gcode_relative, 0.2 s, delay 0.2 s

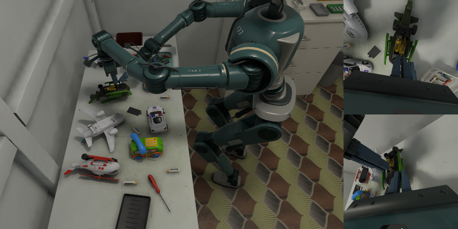R 590 197 825, 45 74 -50, 56 -67 -49, 6. L 597 241 857, -7 0 -100, 58 -82 -4, 4. Base. Camera 77 891 1614, 22 -58 -79, -93 -36 0

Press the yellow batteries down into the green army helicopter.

T1 G91 G1 X0.0 Y0.0 Z0.0 A0.0 B0.0 C0.0 S0.1
T2 G91 G1 X-1.2 Y-0.5 Z-2.9 A2.1 B-2.7 C-0.2 S1.1
